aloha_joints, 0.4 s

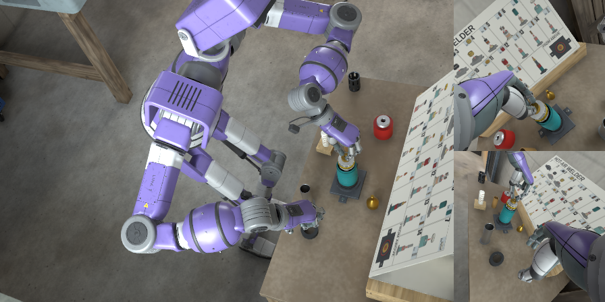R joints 4 69 18 127 82 -62 -19, 382 -293 183, 1 0 -100, 71 71 0, 58, tips 15 10 124, 24 84 126, 6 83 125, -10 40 66. L joints 95 20 -87 121 31 -95 87, 432 -52 175, 3 -1 -100, -99 17 -3, 6, tips 16 -37 124, 24 -57 126, 6 -57 126, -10 -41 66. Torso joints 432. Base. Camera 709 -817 1527, -38 42 -82, 91 35 -23
[1.649, 0.345, -1.527, 2.113, 0.545, -1.650, 1.511, 0.06, 0.016, -0.037, 0.124, 0.024, -0.057, 0.126, 0.006, -0.057, 0.126, -0.010, -0.041, 0.066, 0.071, 1.196, 0.323, 2.211, 1.438, -1.090, -0.335, 0.61, 0.015, 0.010, 0.124, 0.024, 0.084, 0.126, 0.006, 0.083, 0.125, -0.010, 0.040, 0.066, 0.432, 0.000, 0.000, 0.000]

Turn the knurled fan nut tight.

[1.649, 0.337, -1.541, 2.103, 0.538, -1.654, 1.522, 0.06, 0.016, -0.036, 0.124, 0.024, -0.057, 0.126, 0.007, -0.058, 0.126, -0.010, -0.041, 0.066, 0.070, 1.195, 0.321, 2.210, 1.438, -1.089, -0.336, 0.61, 0.015, 0.010, 0.124, 0.024, 0.084, 0.126, 0.006, 0.083, 0.125, -0.010, 0.040, 0.065, 0.432, 0.000, 0.000, 0.000]
